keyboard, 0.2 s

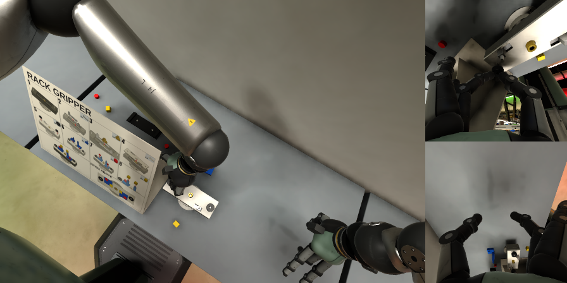R 319 576 -39, 0 100 -1, -52 -1 -85, 52, tips 0 -35 145, 23 103 129, 0 34 147, -23 103 129. L -50 627 119, -32 94 -7, 23 0 -97, 7, tips 0 14 144, 23 -78 145, 0 -11 145, -23 -78 145. Base. Camera 1582, 11 93 36, 99 -11 0

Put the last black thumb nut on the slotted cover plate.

R> x1 L> f3 x7
